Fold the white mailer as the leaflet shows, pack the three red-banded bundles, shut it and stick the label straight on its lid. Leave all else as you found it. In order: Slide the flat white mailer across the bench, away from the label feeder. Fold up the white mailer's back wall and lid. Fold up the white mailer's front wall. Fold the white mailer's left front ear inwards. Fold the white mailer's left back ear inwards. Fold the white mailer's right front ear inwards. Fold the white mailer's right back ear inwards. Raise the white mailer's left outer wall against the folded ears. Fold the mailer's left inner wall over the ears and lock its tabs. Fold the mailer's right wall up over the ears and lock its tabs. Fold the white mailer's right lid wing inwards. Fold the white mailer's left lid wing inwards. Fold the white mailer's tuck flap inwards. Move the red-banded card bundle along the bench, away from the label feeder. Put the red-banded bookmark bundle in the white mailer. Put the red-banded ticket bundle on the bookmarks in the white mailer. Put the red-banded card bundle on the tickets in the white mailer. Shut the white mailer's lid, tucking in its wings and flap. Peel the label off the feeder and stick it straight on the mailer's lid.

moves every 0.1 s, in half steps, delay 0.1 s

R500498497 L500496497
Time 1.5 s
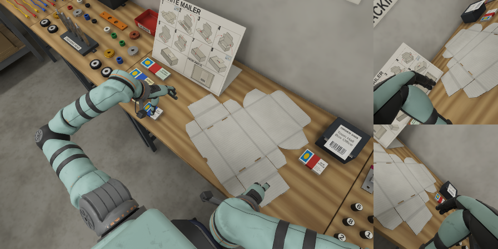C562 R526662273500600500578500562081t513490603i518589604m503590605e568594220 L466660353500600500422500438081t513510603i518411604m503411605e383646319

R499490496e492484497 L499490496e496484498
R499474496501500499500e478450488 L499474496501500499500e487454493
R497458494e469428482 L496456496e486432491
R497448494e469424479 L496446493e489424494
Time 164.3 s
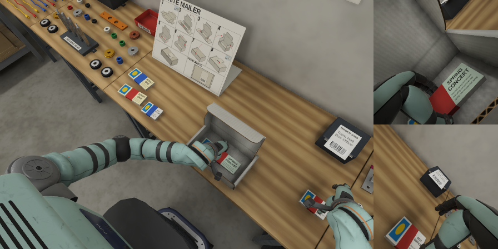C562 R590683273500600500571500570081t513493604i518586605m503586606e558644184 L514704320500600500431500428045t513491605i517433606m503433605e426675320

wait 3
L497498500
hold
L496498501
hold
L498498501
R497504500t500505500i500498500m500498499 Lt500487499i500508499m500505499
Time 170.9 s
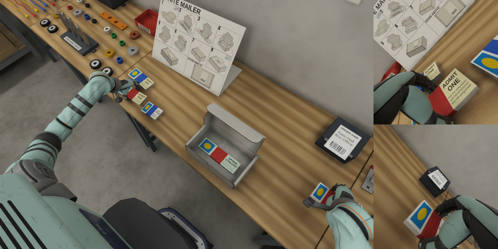C562 R589681273500600500572500570050t513510604i518572605m503573605e558644184 L421705400500600500440500420053t513493604i517429605m504428605e362669324

L499432498t500490500i500506500m500502500
L499418498t501483499i500510500m500503500
L499412498t501482498i500511499m500505499
L497420497t501482498i500512499m500506499
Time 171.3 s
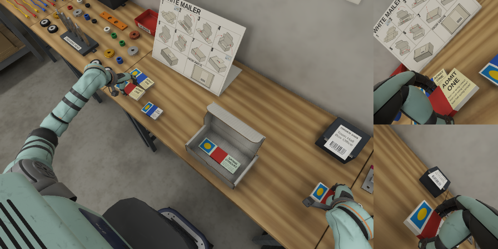C562 R589681273500600500572500570050t513510604i518572605m503573605e558644184 L421692400500600500440500420051t513492605i518429605m503429605e360663327

L499450498t501483498m500507499
L500480497
L499494498
hold
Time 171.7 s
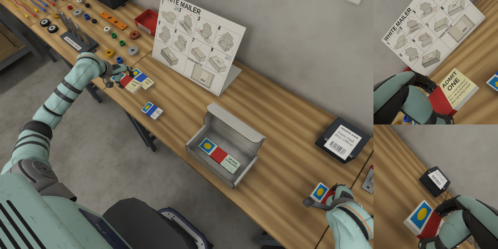C562 R589681273500600500572500570050t513510604i518572605m503573605e558644184 L421681400500600500440500420050t513492605i518430605m503429605e358658330

hold
hold
L527498464e506514495
L557502431500504500500e509522489
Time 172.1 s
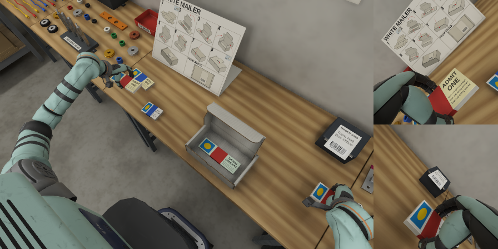C562 R589681273500600500572500570050t513510604i518572605m503573605e558644184 L421681399500600500440500420050t513492605i518430605m503429605e358658330

L568502419e512520492
L568500419500504500500e516518497
L568500419500504500500
L566500420499506498500
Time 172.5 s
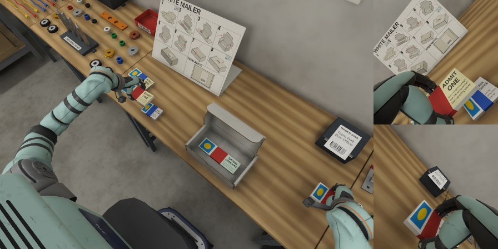C562 R589681273500600500572500570050t513510604i518572605m503573605e558644184 L436682382500600500438500421050t513492605i518430605m503429605e360662328

L566502420499506498500
L566502420e544524505
L565502422499504498500e551528504
L565500422499506498500e554526504
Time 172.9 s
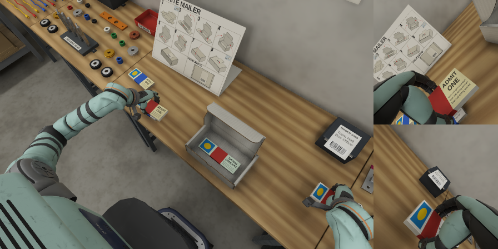C562 R589681273500600500572500570050t513510604i518572605m503573605e558644184 L451684365500600500436500423050t513492605i518430605m503429605e367666329

L566500420
L567500422500504500500
L567502422500504500500
L567502422499504498500
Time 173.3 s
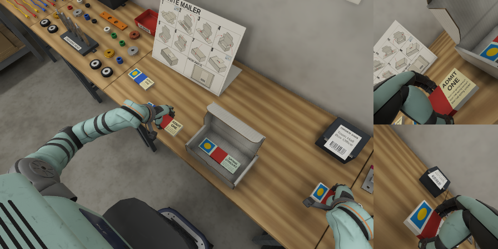C562 R589681273500600500572500570050t513510604i518572605m503573605e558644184 L466684348500600501433500425050t513492605i518430605m503429605e380672330

L567500425499504498500
L570498425500504500500
L570498428
L572498431
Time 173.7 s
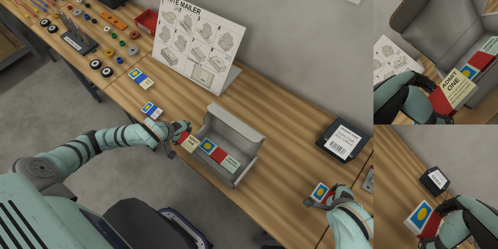C562 R589681273500600500572500570050t513510604i518572605m503573605e558644184 L481685331500600501432500427050t513492605i518430605m503429605e399677328

L575498431
L578496437499502498500
L583496459
L585500486
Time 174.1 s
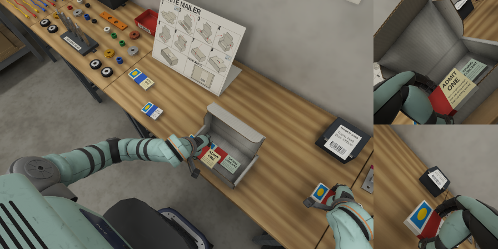C562 R590681273500600500572500570050t513510604i518572605m503573605e558644184 L499685317500600500431500427050t513492605i518430605m503429605e419679320

L573516512
L556532526
L528546524
L505554512
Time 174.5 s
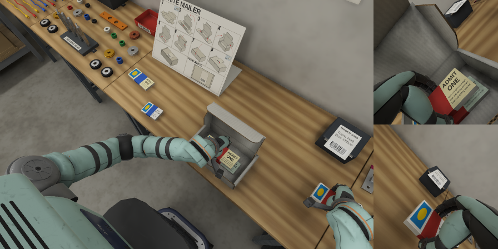C562 R590681273500600500572500570050t513510604i518572605m503573605e558644184 L514691319499600500431500428050t513492605i518430605m503429605e430673321

L495548504e482502507
L496534501e490500506
L496516501
hold
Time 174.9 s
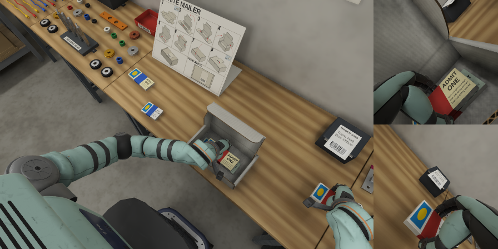C562 R589681273500600500572500570050t513510604i518572605m503573605e558644184 L514701320500600500431500428050t513492605i518430605m503429605e428673322

hold
Lt501487499i499509499m500505499
Lt500496500i500503500m500502500
Lt500501500i500499500m500499500
Lt500501500i500498500m500498500
Lt500501500i500498500m500498500
Lt500502500i500498500m500497500
Rt500517498i499489500m501494499 Lt500506500i500495500m500495500
Lt500511500i500490500m500490500
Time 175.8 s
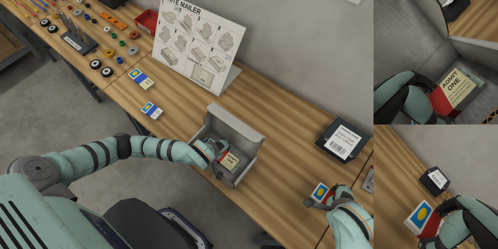C562 R590681273500600500572500570050t513510604i518572605m503573605e558644184 L514701320500600500431500428055t513495605i518427605m503427605e427673322

Lt500512499i500490500m500489500
hold
Lt500504500i500496500
Lm500498500
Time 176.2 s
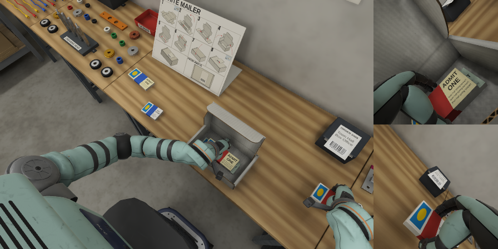C562 R590681273500600500572500570050t512510604i518572606m504573605e558644184 L514701320500600500431500428078t513506604i518416605m503415605e427673322

hold
hold
R490496501
R454498508
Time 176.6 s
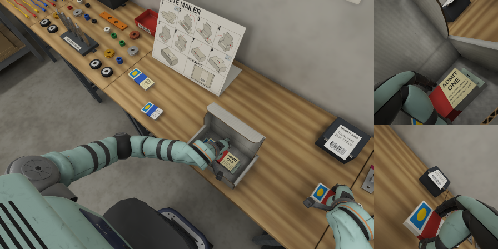C562 R589681273500600500572500570050t512510604i518572606m504573605e558644184 L514701320500600500431500428081t513508604i518414605m503414605e427673322

R414502513 L497490500
R395504516e493526511 L494454500
R392502518500498500500 L489418496
R392502518 L462426483500502500500
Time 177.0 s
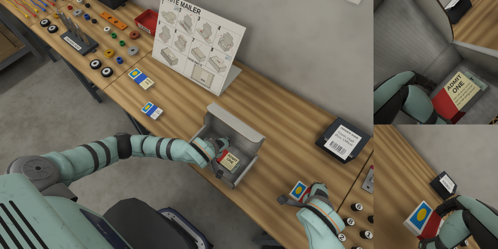C562 R572683276501600500571499570050t512510604i518572606m504573605e557647185 L514694320500600500431500428081t513508604i518414605m503414605e428673322

R394504517 L431452472e473524486
R394504517500498503500 L411474479e450532487
R395502521t502517497 L402486496e435532492
R394502527500498500500 L405492528e424518509
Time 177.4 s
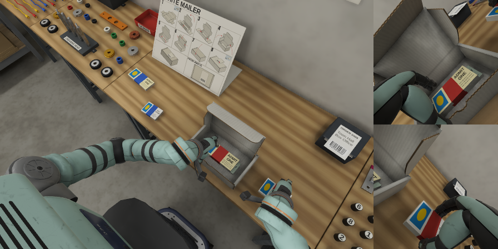C562 R549684280500600500571500571050t512510604i518572606m504573605e556653192 L499685316501600500430501428081t513508604i518414605m503414605e423677320

R397502533 L415494554498500501500e418502527
R403502543498498501500 L435490566489504496500
R411500552 L455486567478508490500
R416498561 L474482559474508485500
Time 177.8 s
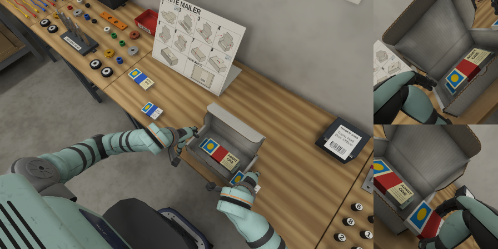C562 R527685288500600500570500572050t513510604i518572606m504573605e551661209 L483683327503600494429498430081t513508604i518414605m503414605e405679324

R423498570 L489480549472510482500
R433498578 L498480541469510482500
R446496582 L505480537470510481500
R484498587 L509482535472510482500
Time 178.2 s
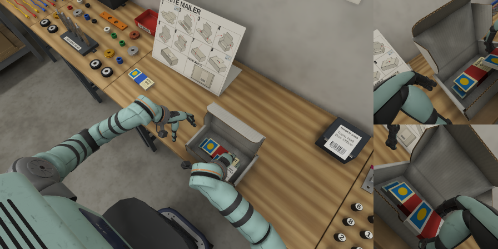C562 R511685305500600499570500572050t513510604i518572606m504573605e542664231 L482679337515595471423493437081t513508604i518414605m503414605e395675329

R519506584 L510482533472510482500e506500500
R525532555 L513484531469510482500e513502500
R515552521 L513484528469510482500e517498501
R508548504 L513482528472510482500
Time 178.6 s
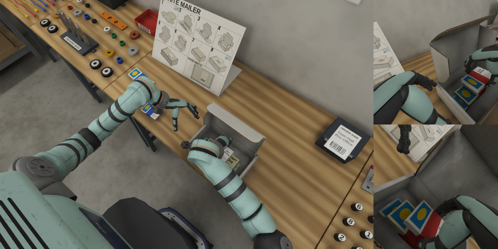C562 R513691320500600499570501572050t513510604i518572606m504573605e537661242 L485676344524582449417490445081t513508604i518414605m503414605e395675329

R505534496 L513482528472510482500
R502518496 L513486528472510482500
L513484528472510482500
L513484528470510483500
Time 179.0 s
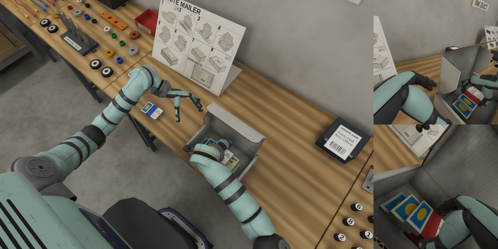C562 R513697320500600499570500572050t513510604i518572606m504573605e536663240 L488672350529565430411490455081t513508604i518414605m503414605e399673331

L515484530470510483500
L515484530472510482500
L513484528472508482500
R500496497 L515486527472508482500
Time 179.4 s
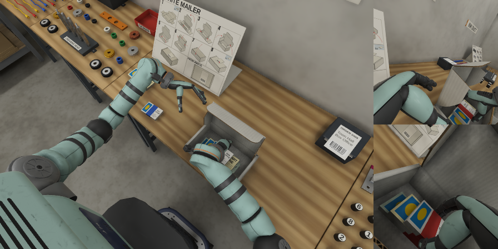C562 R513698320500600500570500572050t513510604i518572606m504573605e536663240 L491669357530543415407493464081t513508604i518414605m503414605e407669334

L514486525473510484500
L509490513484506490500
L503494500495500497500
hold
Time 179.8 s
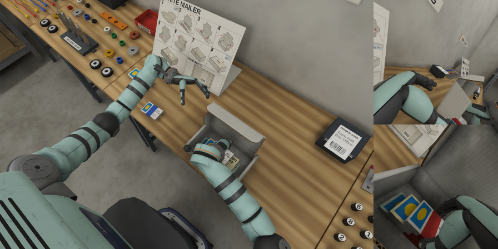C562 R514698320500600500570500572050t513510604i518572606m504573605e536663240 L493666362528526408405497470081t513508604i518414605m503414605e415663337

hold
hold
hold
hold
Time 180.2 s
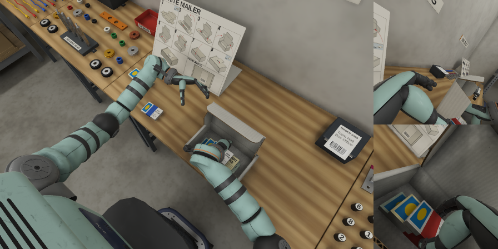C562 R513697320500600500570500572050t513510604i518572606m504573605e536663240 L493666361529526408405497469081t513508604i518414605m503414605e414664337

R502498496
hold
hold
hold
Rt501509500i500494500m500497500 Li500499500m500499500
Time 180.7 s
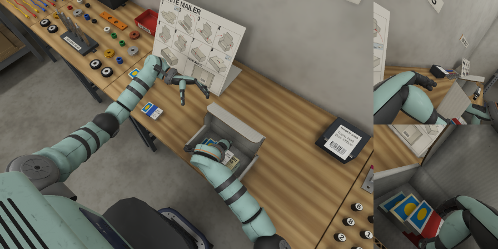C562 R514698320500600500570500572050t513510604i518572606m504573605e537663239 L493666361529526408405497469081t513508604i518414605m503414605e414664337

Rt500499500i500499500m500499500
Ri500501500m500501500
Rt500499500i500502500m500502500
Rt500499500i500503500m500503500
Rt500498500i500503500m500503500
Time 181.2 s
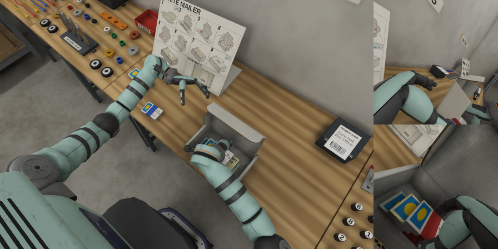C562 R514698320500600500570500572055t513507604i518575606m504575605e537663239 L493666361529526408405497469081t513508604i518414605m503413605e414664337

Rt500490500i500508500m500508500
Rm500506500
Ri500503500m500503500
hold
Rt500499500m499499500
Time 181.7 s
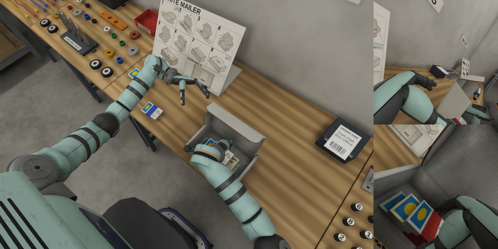C562 R514698320500600500570500572071t513498604i518582606m504581605e537663239 L493666361529526408405497469081t513508604i518414605m503413605e414664337

hold
R499474496
R495436488
R486428465
R471454432e509510479
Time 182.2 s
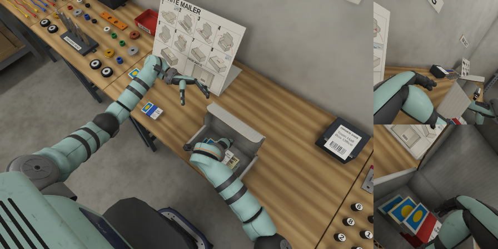C562 R513691319500600500570500572071t513498604i518581606m503581605e537662240 L493666361529526408405497469081t513508604i518414605m503413605e414664337

R477476412501498502500
R505482404504498507500
R533482406506496513500
R557482412507494515500
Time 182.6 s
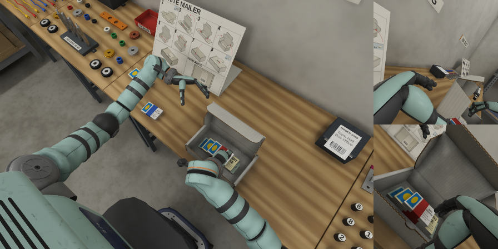C562 R510684303497600502569500572070t513498604i518581606m503581605e541666230 L493666361529526408405497469081t513508604i518414605m503413605e414664337

R568482429510494521500
R567480449512492527500
R559480468513490528500
R552482487516490528500
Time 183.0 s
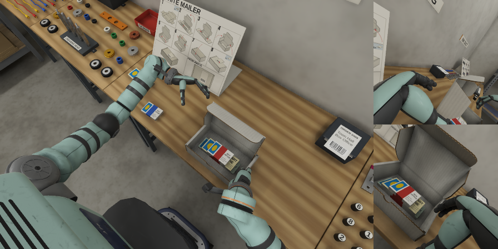C562 R523681288481598509565505576070t513498604i518581606m503581605e550663204 L493666361529526408405497469081t513508604i518414605m503413605e414664337

R544482499517490530500
R541482505517490530500
R537484510517490530500
R537486513517490530500
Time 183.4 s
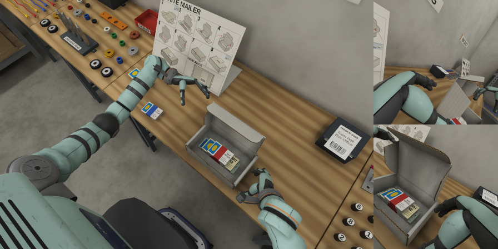C562 R533677287459589518556509582070t513498604i518581606m503581605e551661191 L493666361529526408405497469081t513508604i518414605m503413605e414664337

R536486514517490530500
R533484517517490530500e489516512
R532484520517490530500
R532486520517490530500
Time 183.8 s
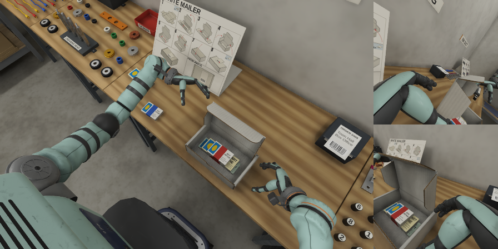C562 R540673291438574525547510587070t513498604i518581606m503581605e549663190 L493666361529526408405497469081t513508604i518414605m503413605e414664337

R533488517517490530500
R533486517517490530500
R531484518516490528500
R530486519515490530500
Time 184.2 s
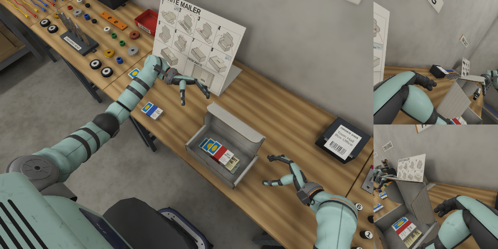C562 R548670295421554528538508592070t513498604i518581606m503581605e548666195 L493666361529526408405497469081t513508604i518414605m503413605e414664337

R530486519516490531500
R531486518517490530500
R522490513514494522500
R508494506506498510500
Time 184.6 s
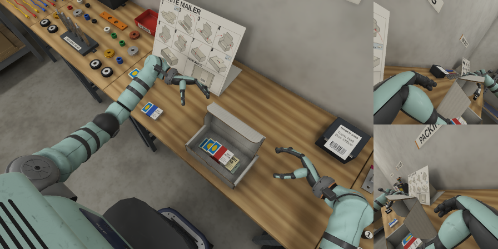C562 R555667299408531526528504596070t513498604i518581606m503581605e548666206 L493666361529526408405497469081t513508604i518414605m503413605e414664337

hold
hold
hold
hold
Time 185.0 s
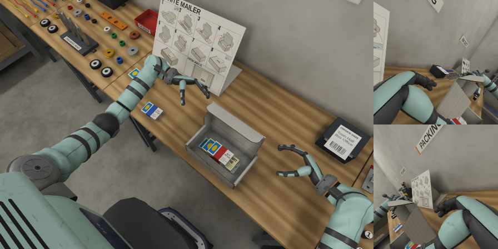C562 R556666300407525526527503596070t513498604i518581606m503581605e547666208 L493666361529526408405497469081t513508604i518414605m503413605e414664337

hold
R497496500 L497498500
R496496498
hold
hold
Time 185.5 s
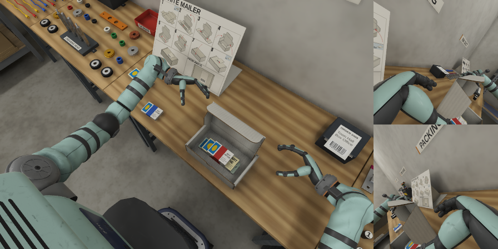C562 R556666301407526526527503596070t513498604i518581606m503581605e547666208 L493666361529526408405497469081t513508604i518414605m503413605e414664337

hold
Rt500506500i500496500m500495500 L505496493
L514496488
Rm500495500 L517496486
Rt500505500i500497500m500495500 L517496486
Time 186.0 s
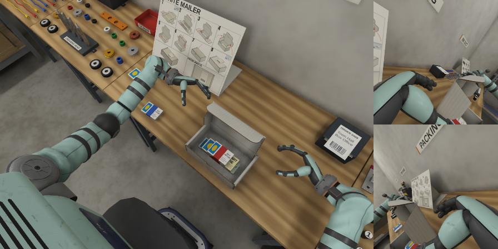C562 R556666300407526526527503596063t513502604i518578606m503577605e547666208 L495666360529526408405497469081t513508604i518414605m503413605e415664336

Rt500505500i500496500m500495500 L517496486
R493498504t500505500m500495500 L517496486500502500500
R469498529t500505500i500496500m500495500 L517496486
R443496554t500505500i500496500m500495500 L517498489
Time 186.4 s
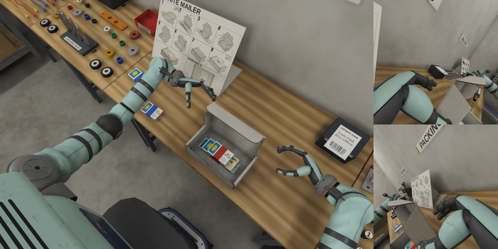C562 R555666301407526526527503596053t513507604i518574606m503572605e547666208 L499666358528526408405497470081t513508604i518414605m503413605e418664336

R438496560500504500500t500505500m500495500 L517498489
R449498557500508500500t500504500i500496500m500495500 L515496487e519502492
R465500548501514502500t500504500i500496500m500495500 L514496486
R479498537501518502500t500504500i500496500m500495500 L515496487
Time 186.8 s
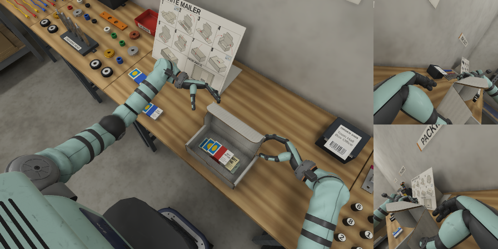C562 R544667313407526528530503595043t513512604i518570606m503566605e544669215 L503666355528526407405497470081t513508604i518414605m503413605e421664334

R488498520t500499500i500495500m500495500 L515496487
R495498507500504500500i500495500m500495500 L511496488
Ri500494500m500495500 L509496489
Ri500494500m500495500 L508498491
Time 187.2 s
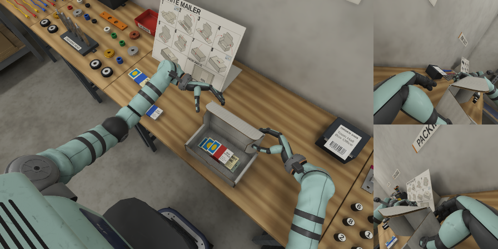C562 R541667319410525535537503593037t513512604i518564606m503560605e542671216 L507666353528526408405497470081t513508604i518414605m503413605e423665333

Ri500494500m500495500 L508498491
Ri500494500m500495500 L505496490
Ri500493500m500495500 L505496490
Ri500494500m500499500 L504498492
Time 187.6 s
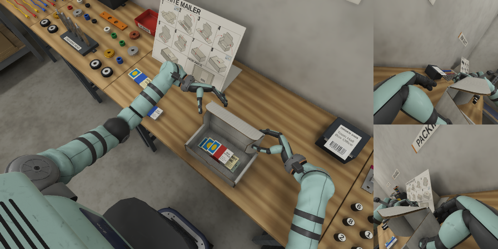C562 R542667319410525536538503593032t513511604i518557606m503554605e542671216 L509666351528526408405497470081t513508604i518414605m503413605e424665332

Ri500493500 L504498492
Rt500503500i500498499m500499499 L504496492
Rt501510499i500495498m500496499 L504496489
Rt501511499 L502496490
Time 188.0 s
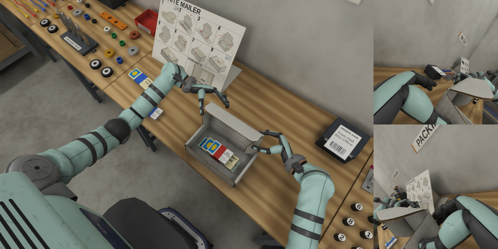C562 R542667319410525536538503593030t513510605i518552606m503553605e542671216 L510666350528526408405497470081t513508604i518414605m503413605e424666332

R493500495505500496500i500495498 L498496491503500497500
R489502491508500491500i500494498m500496499 L491496489509500492500
R484500485514500483500t500505500i500494499 L484496482518500484500
R480498480519500476500m500496499 L479496478526500481500
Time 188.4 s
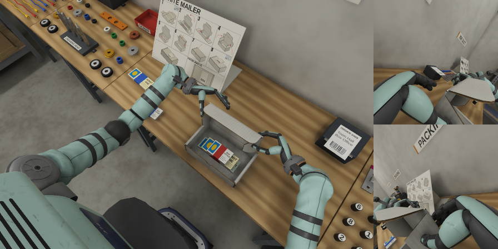C562 R541668318411527536538500593019t513517604i518549604m503549605e541672215 L510666348529528408405500470081t513508604i518414605m503413605e423667330

R482498481518502474500t499505499e478522487 L482496481525500484500
R483498486513502478500t499506499i499495499m500496500e482518491 L486498486521498488500
R485500489510500481500i499494499e488512492 L487498488519498489500
R488500489509500482500t500506499m501497499e489510491 L488500486521500490500
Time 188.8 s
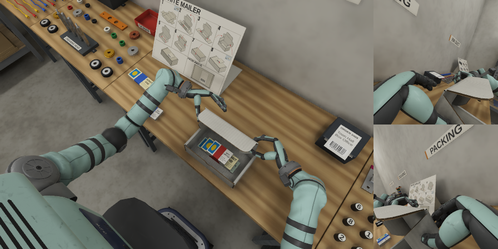C562 R538668315417537541537482591016t513519604i518548605m503547605e537677211 L507667344534540415406517471081t513508604i518414605m503413605e419673327

R487500488509502482500t500508499i500493498m501496499 L490500488519500492500
R485502489510502481500i500492497m500496498 L488500486518498490500
R485502489510502481500t500510498i499490497m500495498 L488498486519498489500
R485502489509502482500t500511498i499489497m500494498 L487500488521498490500
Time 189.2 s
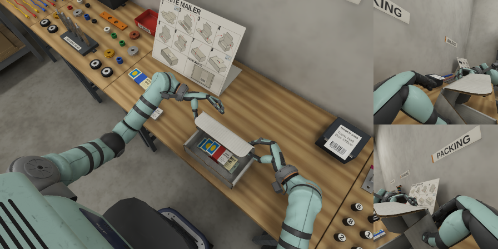C562 R536669313423545545535470589011t513521604i518546605m504545605e534679208 L504668342538550422408528473081t513508604i518414605m503413605e416677323

R487504488509502482500t500511497i499489496 L487502488518498490500
R488504489510502481500t500512497 L490502488518498490500
R488504489510502481500t500512497i499491496 L490502488518496490500
R488504489509502482500t500513496i498489496m500495498 L488502486518496490500e496518474
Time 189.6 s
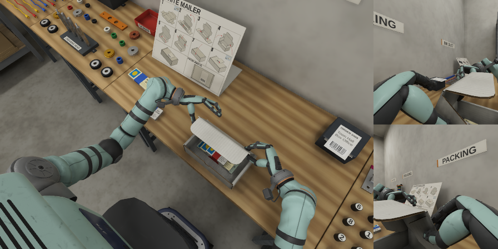C562 R533670311431552550532459586004t513525604i518542605m504541604e531682206 L502669340543558431411538476081t513508604i518414605m503413605e414680319

R488506486509504482500t500514496i498488495m500494498 L488504486521498490500
R490506488510504481500t500514496i499487495m501494498 L490504488521498490500e486514483
R488508489510504481500t500515495i500486494m501494497 L490504488518496490500e477512491
R488508489509504482500t500517494 L490506488518496490500e480512486
